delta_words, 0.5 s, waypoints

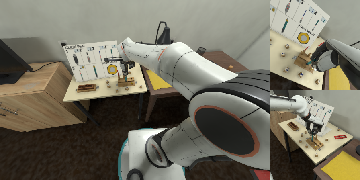R -74 474 537, -1 100 -1, -13 1 99, 1, tips 21 54 176, 34 76 178, 9 78 178, -14 60 80, -31 60 73. Base. Camera 605, 0 78 62, 100 0 0

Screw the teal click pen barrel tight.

R left 2 down 2 away 2 cw 43 tipright 1 close 1t502511497i498495498m500494498r500500500l501500500 B500500500
